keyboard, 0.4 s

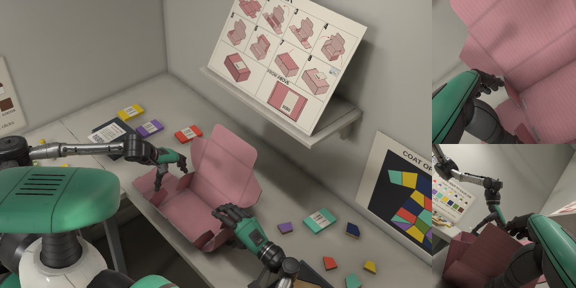R 26 1078 817, -61 51 60, -37 -86 36, 92, tips 15 -7 124, 21 100 125, 4 100 126, -12 100 122, -28 100 104. L -136 1077 1009, 2 100 1, -71 2 -70, 96, tips 15 10 123, 21 -103 125, 4 -103 125, -12 -104 122, -27 -99 105. Base. Camera 1972, 0 68 74, 100 0 0

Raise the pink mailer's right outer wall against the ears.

R> x1 L> f1 w1 e1 thumb 0 2 0 index 0 -3 -1 middle 0 -3 0 ring 0 -2 0 little 0 -2 -1
